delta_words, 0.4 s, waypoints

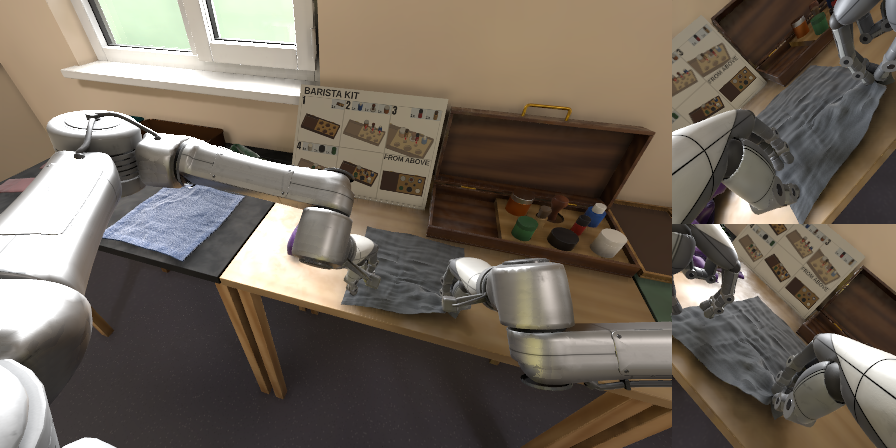R 224 506 338, 0 100 4, 5 -4 100, 0, tips 18 47 132, 25 60 134, 6 58 133, -11 47 60. L 48 515 396, -1 100 -1, -52 -1 -85, 26, tips 15 -30 134, 25 -72 135, 7 -72 136, -11 -43 72. Base. Head 17 41. Camera 550, 0 66 75, 100 0 0

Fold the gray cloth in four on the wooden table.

R right 0t501511495i498493497m500496498r500499500 L right 1 down 4 open 23t498512500i500488500m500489500r500500499 B500500500
